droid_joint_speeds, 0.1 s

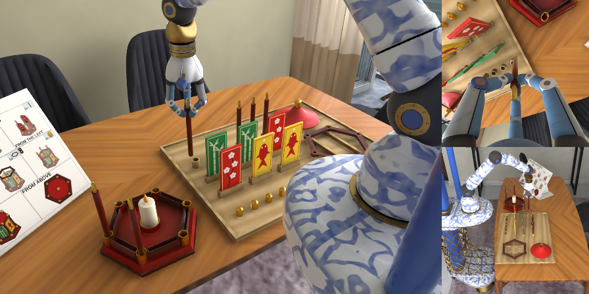R joints -7 38 17 92 -14 52 -1, 538 166 952, 1 0 -100, 86 50 1, 7, tips 0 -13 145, 9 6 144, -9 6 144. Torso joints 562. Base. Camera -162 483 1366, 71 -42 -57, -52 -86 -1

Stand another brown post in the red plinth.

[-0.45, 0.10, 0.01, -0.23, -0.02, 0.13, 0.43, 0.86, 0.000, 0.010, -0.003, 0.000, 0.000, 0.000, 0.000, 0.000, 0.000, 0.000, 0.000, 0.000, 0.00]
